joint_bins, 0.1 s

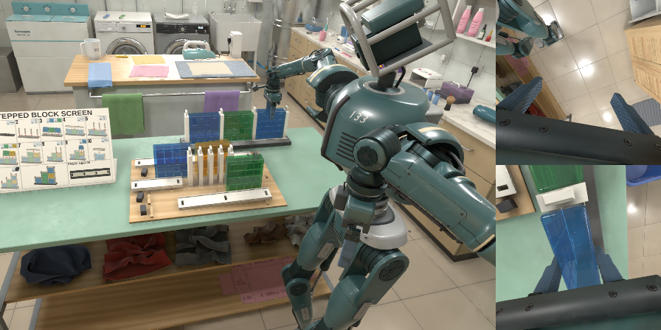R joints 79 114 -114 59 -67 64 -64, 51 -770 156, 0 0 -100, 4 -100 0, 50. L joints 123 89 -95 144 -65 106 -156, 238 301 374, 0 -1 -100, 57 82 0, 110. Torso joints 483. Base. Camera 588 738 855, -24 -81 -53, -97 24 7

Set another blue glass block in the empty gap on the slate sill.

129 127 126 126 129 128 127 92 128 128 128 128 128 128 128 255 128 128 128 128
